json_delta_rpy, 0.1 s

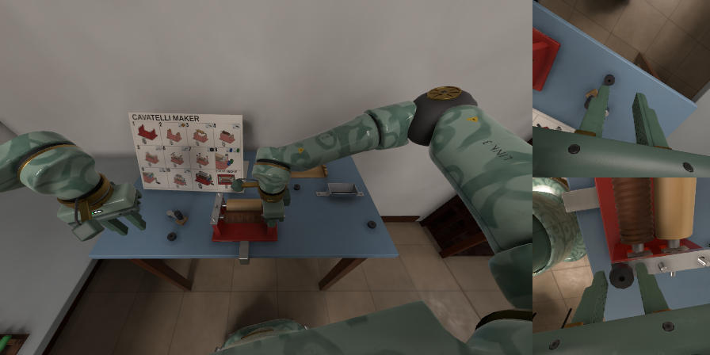R 399 -78 125, 1 0 -100, 99 -11 1, 34. L 395 259 198, 0 -1 -100, -14 99 -1, 29. Base. Camera 145 -15 588, 66 -13 -74, -19 -98 0

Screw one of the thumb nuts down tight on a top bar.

{"right": {"position": {"x": -0.8, "y": 0.0, "z": 0.1}, "rotation": {"roll": 0.2, "pitch": 0.0, "yaw": 12.1}}}
